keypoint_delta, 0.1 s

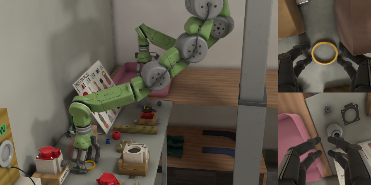R 6 643 1842, 0 100 0, -45 0 -89, 13, tips 19 -15 147, 18 15 146, -18 15 146, -18 -14 147. L -242 787 1204, 0 100 0, 43 0 90, 64, tips 18 40 146, 18 -40 146, -18 -39 146, -18 39 146. Base. Camera 1582, -1 37 93, 100 4 0

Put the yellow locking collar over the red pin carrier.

R500500500501500504497500496t500500500i500501500m500500500r500500500 L500501500496499492504499508t500495500i500505500m500505500r500495500 B500500500
